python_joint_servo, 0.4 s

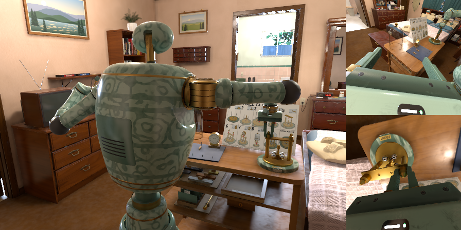R joints 97 51 -99 80 -118 97 167, 548 -357 158, 0 0 -100, -21 98 0, 20. L joints -38 35 78 123 -79 91 -85, 277 454 332, 77 -59 -26, -63 -77 -11, 110. Torso joints 321. Base. Camera -656 -623 537, 79 57 -23, 58 -82 -2
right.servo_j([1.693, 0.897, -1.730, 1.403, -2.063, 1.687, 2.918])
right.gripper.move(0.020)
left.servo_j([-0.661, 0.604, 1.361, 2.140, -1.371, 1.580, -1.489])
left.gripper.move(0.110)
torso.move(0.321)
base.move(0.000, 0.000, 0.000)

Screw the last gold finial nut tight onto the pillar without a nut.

right.servo_j([1.708, 0.895, -1.754, 1.404, -2.045, 1.671, 2.630])
right.gripper.move(0.035)
